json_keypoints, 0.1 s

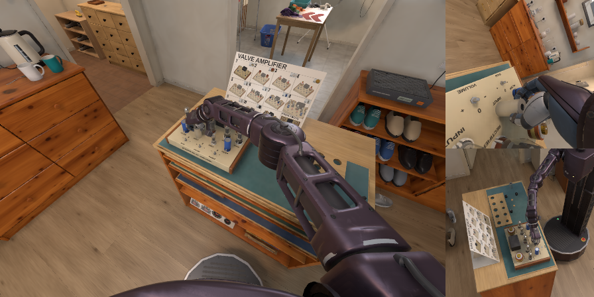R 619 154 107, 33 -4 -94, 17 99 1, 22, tips 11 21 104, 20 56 104, 6 56 104, -9 36 47, -19 35 43. Base. Head 5 52. Camera 123 4 616, 62 5 -79, 8 -100 0
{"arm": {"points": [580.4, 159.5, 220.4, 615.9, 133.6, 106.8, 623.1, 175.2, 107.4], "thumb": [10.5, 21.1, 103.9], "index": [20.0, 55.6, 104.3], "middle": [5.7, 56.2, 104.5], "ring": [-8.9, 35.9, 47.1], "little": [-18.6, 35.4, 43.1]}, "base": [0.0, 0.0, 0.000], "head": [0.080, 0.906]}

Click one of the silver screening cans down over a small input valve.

{"arm": {"points": [581.9, 159.1, 207.7, 617.7, 139.7, 94.0, 622.3, 166.9, 94.2], "thumb": [15.4, 52.8, 90.9], "index": [18.5, 42.3, 100.1], "middle": [4.9, 40.8, 98.1], "ring": [-8.9, 35.9, 46.4], "little": [-18.3, 35.5, 43.1]}, "base": [0.0, -0.1, 0.000]}
